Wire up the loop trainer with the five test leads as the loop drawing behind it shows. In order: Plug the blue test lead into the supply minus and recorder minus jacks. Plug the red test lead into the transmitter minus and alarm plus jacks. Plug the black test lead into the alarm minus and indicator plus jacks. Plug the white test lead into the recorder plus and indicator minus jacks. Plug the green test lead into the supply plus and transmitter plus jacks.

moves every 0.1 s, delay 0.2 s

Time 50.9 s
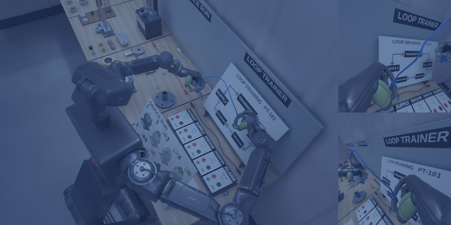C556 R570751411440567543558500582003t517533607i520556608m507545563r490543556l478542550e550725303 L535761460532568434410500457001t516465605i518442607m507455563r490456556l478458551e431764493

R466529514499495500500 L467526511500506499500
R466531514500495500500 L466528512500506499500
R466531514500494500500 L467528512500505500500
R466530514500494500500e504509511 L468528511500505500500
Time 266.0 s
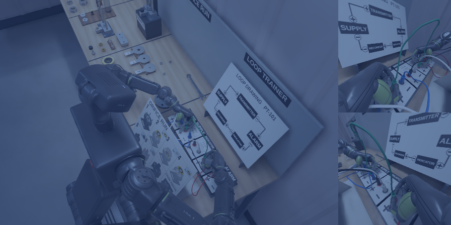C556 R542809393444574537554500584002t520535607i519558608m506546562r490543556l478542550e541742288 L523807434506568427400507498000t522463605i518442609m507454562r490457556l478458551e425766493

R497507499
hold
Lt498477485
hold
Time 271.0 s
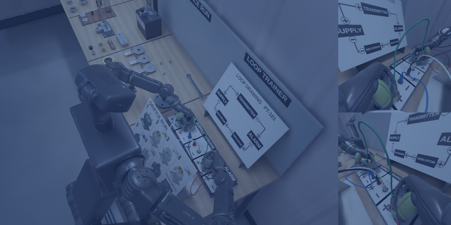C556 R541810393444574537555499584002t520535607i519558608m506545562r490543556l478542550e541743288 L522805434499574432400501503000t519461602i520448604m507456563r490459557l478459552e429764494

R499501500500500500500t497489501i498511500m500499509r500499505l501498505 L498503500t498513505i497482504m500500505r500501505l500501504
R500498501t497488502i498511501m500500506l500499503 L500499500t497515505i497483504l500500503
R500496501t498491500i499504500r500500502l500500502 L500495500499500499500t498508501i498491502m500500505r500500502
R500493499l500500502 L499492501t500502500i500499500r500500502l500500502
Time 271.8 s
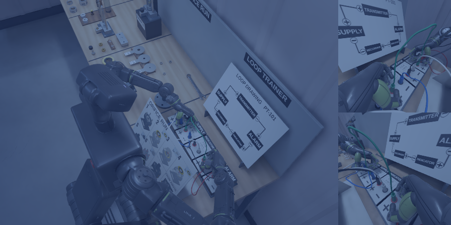C556 R542808393444574537555499584022t516520606i517570607m506544574r490541564l478539558e541742287 L522804434499573432400501503018t517476607i517429608m507456575r491460565l478461559e428763495

R518474500 L511479515e508489505
R523472502t500502500 L516477518
R527470504 L519475521
R527466503e506488505 L516470524
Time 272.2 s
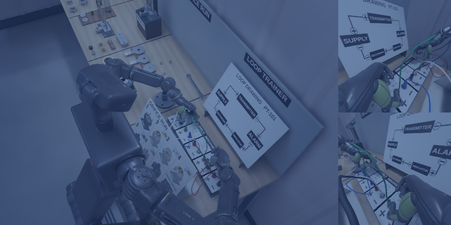C556 R547799392444574537554500584018t517524606i517570608m506544574r490540566l478539560e541739286 L525796439499573432400502503017t517476607i517431608m507456575r490460566l478461560e429760496

R524460498t499494500i499507500e505484503 L509466526t499506500i499494500
R520455491t498486508i498516511 L500464528t498513507i498484511
R517454484t499483515i499517517 L493464529t499516515i499483517
R515455478t501485516 L488466530t499516516
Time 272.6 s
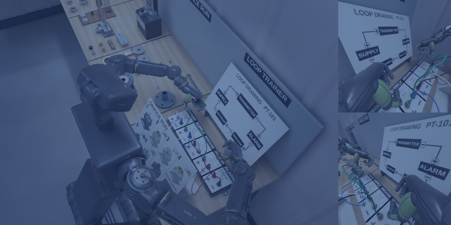C556 R559785393444574537554500584019t517524606i517571608m506544574r490540566l478539560e543734288 L532784450499573432400501503019t517477607i517430608m507456575r490460566l478461560e434755498

R514458472i500505507 L485470531t501510510i500494506
R514459468t501496504i500502502 L483473532t501503503
R513460467t500498501 L482476532t500501501
R512464470i500501500 L483478528t500501500i500499500
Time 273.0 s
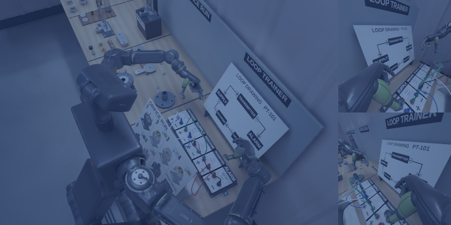C556 R567766384444574537555500584047t517505623i515589625m506544574r490540566l478539560e540728282 L528770463500573432400502502047t516496624i515412625m507456575r490460566l478461560e429748501

R510470474t499499500 L485481524t498501500
R506478481t499500500 L489487517t499501500
R503487489t499500500 L493492510
R501494495t499500500 L496496505e498495501
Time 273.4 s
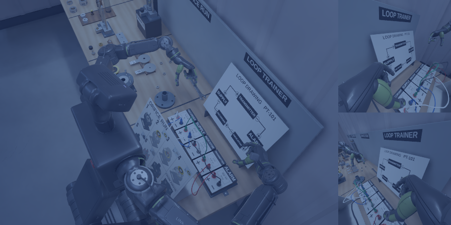C556 R573751371444574537555500584050t516503624i515591625m506544574r490540566l478539560e536725278 L521760475500573432400502502049t516497624i515409625m507456575r490460566l478461560e424744503

R500497499
hold
hold
L499499499
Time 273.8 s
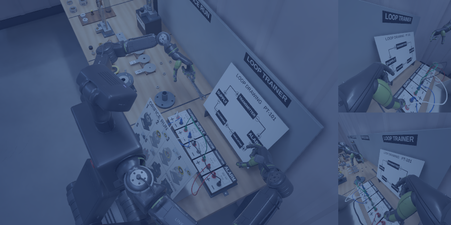C556 R574748369444574537555500584050t515503624i515591625m506544574r490540566l478539560e536724277 L519758478500573432400502502050t515497625i515409625m507456575r490460566l478461560e422742503

hold
L499499499501500500500
hold
L499499500
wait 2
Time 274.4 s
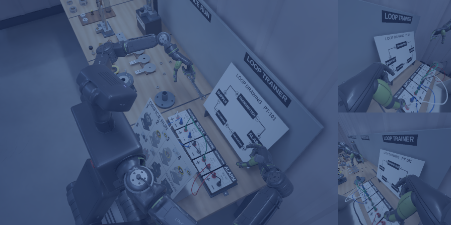C556 R574748369444574536555500584050t515503624i515591625m506544574r490540566l478539560e536724277 L519758478500574432400502503050t515497625i515409625m507456575r490460566l478461560e422742503

hold
hold
hold
hold
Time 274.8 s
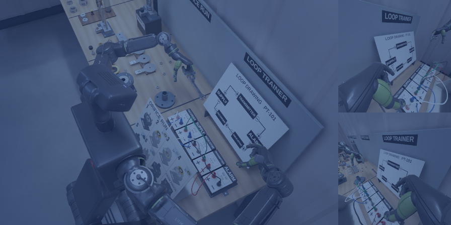C556 R574748369444574536555500584050t515503624i515591625m506544574r490540566l478539560e536724277 L519758478499574432400502502050t515497625i515409625m507456575r490460566l478461560e422742503

hold
hold
hold
hold
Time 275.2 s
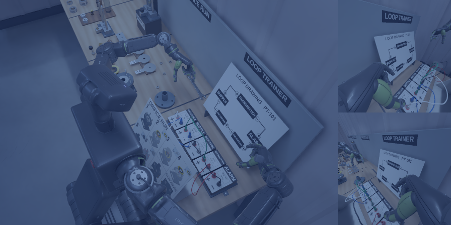C556 R574748369444574536555500584050t515503624i515591625m506544574r490540566l478539560e536724277 L519758478500574432400502502050t515497625i515409625m507456575r490460566l478461560e422742503

done
